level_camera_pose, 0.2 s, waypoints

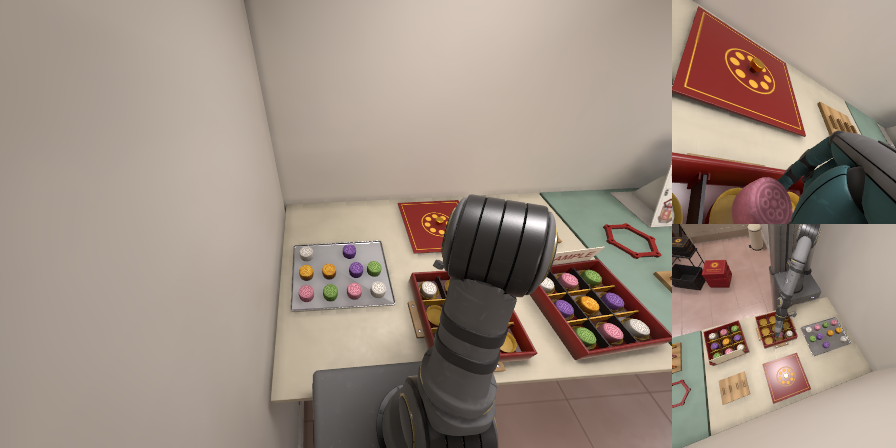R 347 651 395, 0 100 0, 59 0 81, 24, tips 13 13 104, 12 63 106, 5 37 56. Base. Head -5 48. Camera 732, 0 74 68, 100 0 0
R587663349500600500559500581024t500500500i500500500m500500500 B500500500 E500500

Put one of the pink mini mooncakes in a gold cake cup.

R587669349500600500558500581009t500508499i501492499 E499500
